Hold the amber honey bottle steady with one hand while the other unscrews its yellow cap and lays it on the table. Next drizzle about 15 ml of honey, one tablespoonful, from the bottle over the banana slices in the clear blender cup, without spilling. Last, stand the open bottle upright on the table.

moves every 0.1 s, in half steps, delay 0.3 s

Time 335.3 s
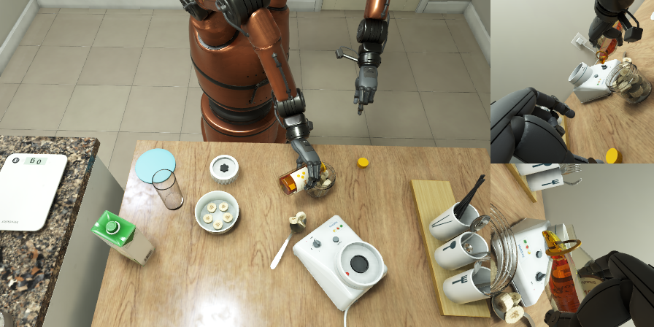C560 R540696352483580442557460428036t515516603i513564604m502565605r489570602e499603416 L585688411495593463512537592040t513497605i513425606m505464562r492466555e595602506

hold
hold
hold
hold
hold
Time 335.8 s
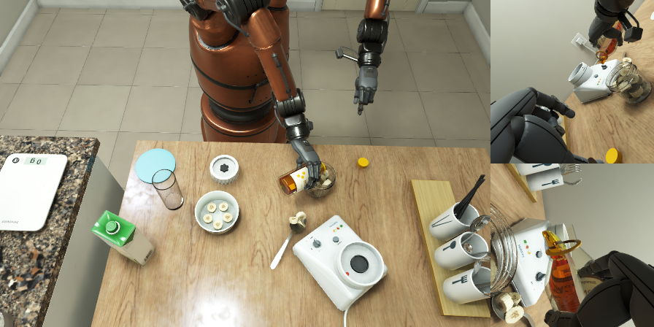C560 R540696352483580442557460428036t515516603i513564604m502565605r489570602e499603416 L585688411495593463512537592040t513497605i513425606m505464562r492466555e595602506

hold
hold
hold
hold
hold
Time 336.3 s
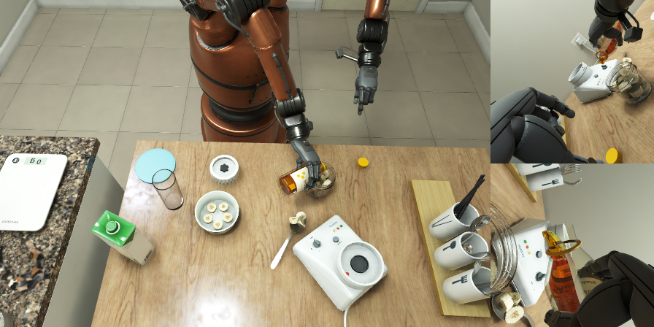C560 R540696352483580442557460428036t515516603i513564604m502565605r489570602e499602416 L585688411495593463512537592040t513497605i513425606m505464562r492466555e595602506

hold
R500492502495500507500
R502488502492500514500
R503490504494500511500
hold
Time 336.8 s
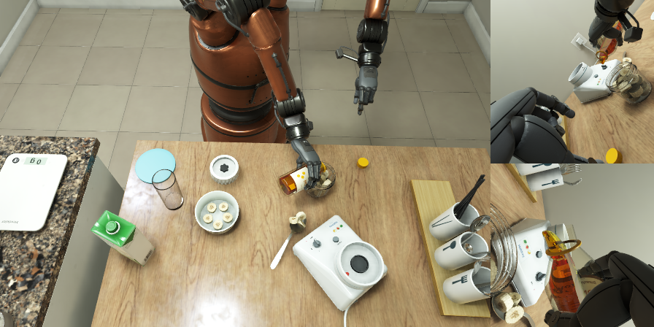C560 R540696352483580442557460428036t515516603i513564604m502565605r489570602e499603416 L585688411495593463512537592040t513497605i513425606m505464562r492466555e595602506

R498500500502500498500
R498502498503500495500
hold
hold
hold
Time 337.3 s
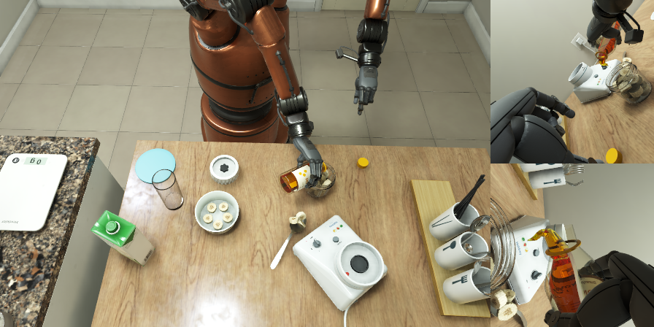C560 R540695352478577440559461429036t515516603i513564604m502565605r489570602e501602417 L585688411495593463512537592040t513497605i513425606m505464562r492466555e595602506

hold
hold
hold
hold
hold
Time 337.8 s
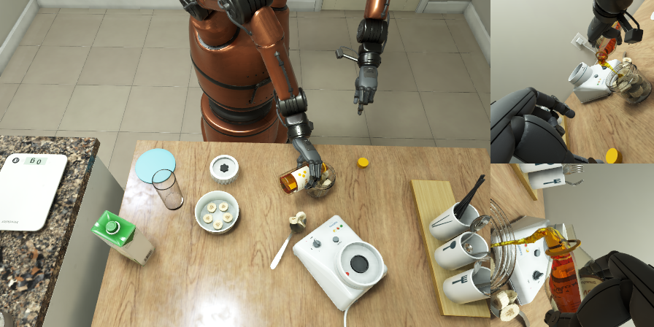C560 R540695352479577440558461429036t515516603i513564604m502565605r489570602e501602417 L585688411495593463512537592040t513497605i513425606m505464562r492466555e595602506

hold
R500498502502500498500
R498506500508500486500
R496514499514500477500
R496518499515500473500
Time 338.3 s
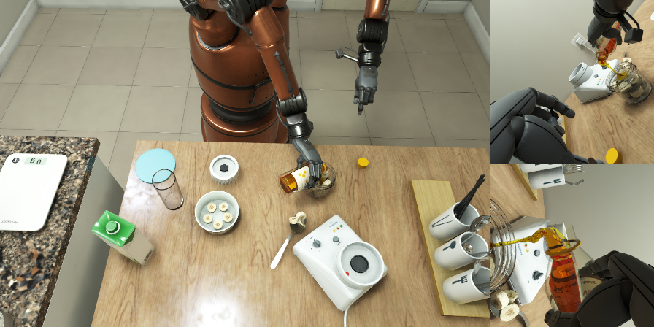C560 R540695352479577440558461429036t515516603i513564604m502565605r489570602e501602417 L585688411495593463512537592040t513497605i513425606m505464562r492466555e595602506

R498518498517500472500
R498518500517500472500
R498516500517500472500
R500510502517500472500
R502502502517500471500
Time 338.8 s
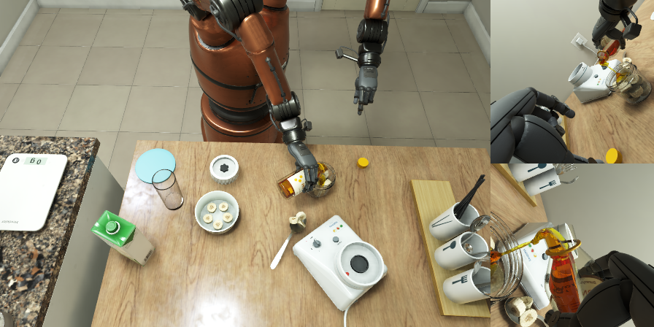C560 R540700352495587450551459424036t515516603i513564604m502565605r489570602e494604413 L585688411495593463512537592040t513497605i513425606m505464562r492466555e595602506

R502494502515500471500
R502490502515500473500
R502488502517500472500
R502488502517500472500
R500488500517500472500
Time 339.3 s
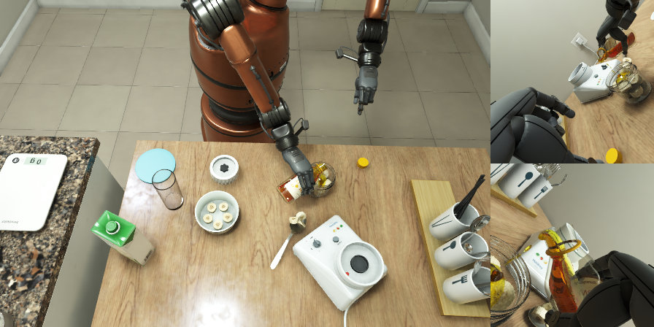C560 R541702352518592465540460417036t515516603i513564604m502565605r489570602e484606408 L585688411495593463512537592040t513497605i513425606m505464562r492466555e595602506

R498488500516498475500
R496490501509500484500
R498494500503500493500
hold
hold
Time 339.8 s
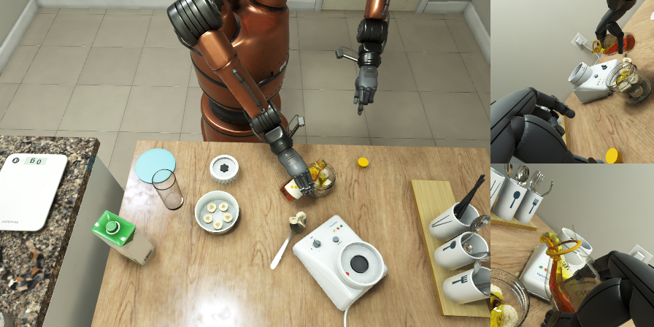C560 R543700353541589480531466411036t515516603i513564604m502565605r489570602e473608406 L585688411495593463512537592040t513497605i513425606m505464562r492466555e595602506

hold
hold
hold
hold
hold
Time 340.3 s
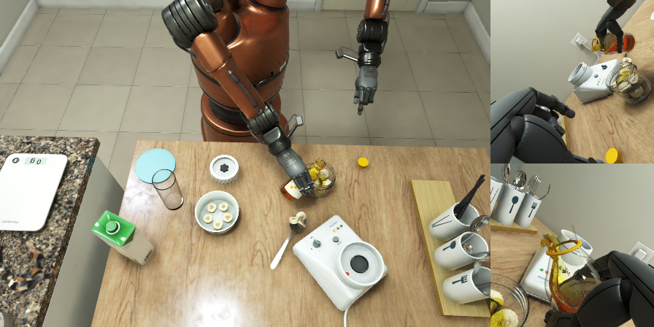C560 R543700353544588481530466411036t515516603i513564604m502565605r489570602e471609405 L585688411495593463512537592040t513497605i513425606m505464562r492466555e595602506

hold
hold
hold
hold
hold
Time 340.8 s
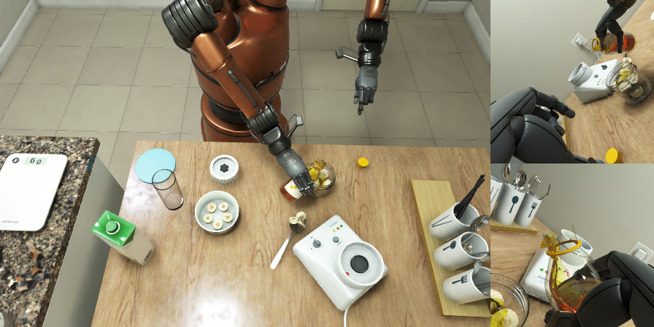C560 R543700353544588481530466411036t515516603i513564604m502565605r489570602e471609405 L585688411495593463512537592040t513497605i513425606m505464562r492466555e595602506

hold
R500494500503500495500
R500490502508500488500
R498486502515500479500
R498482502519500470500
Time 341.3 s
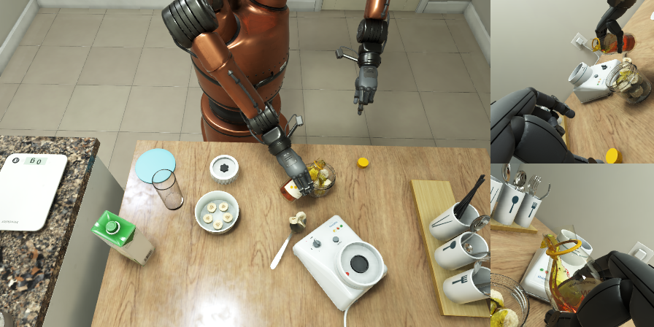C560 R543700353544588481530466411036t515516603i513564604m502565605r489570602e471609405 L585688411495593463512537592040t513497605i513425606m505464562r492466555e595602506

R498478500520500466500
R500476502522500464500
R503474504524500463500
R503474504524502463500
R493482507518510464500e441552500
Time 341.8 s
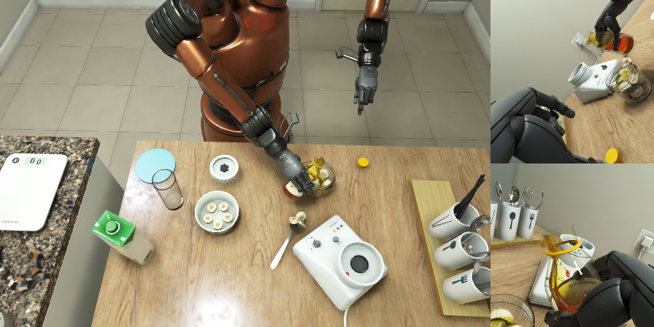C560 R543696354562578493523473406036t515516603i513564604m502565605r489570602e460613404 L585688411495593463512537592040t513497605i513425606m505464562r492466555e595602506

R482496515513520469500
R470512524510530476500
R459524530509538480500
R450528529507540482500
R448528530505536485500
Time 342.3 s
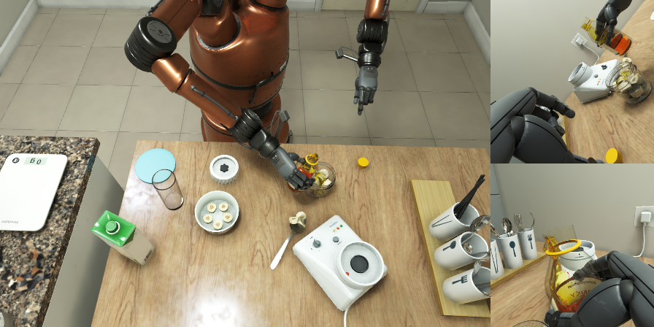C560 R543691356584555500509486401036t514516603i513564604m502565605r489570602e445625404 L585688411495593463512537592040t513497605i513425606m505464562r492466555e595602506

R460532524504528487500
R474540515503518491500
R489548506502508498500t505547476m501484495r501492500
R496554503
R498552500500500500500
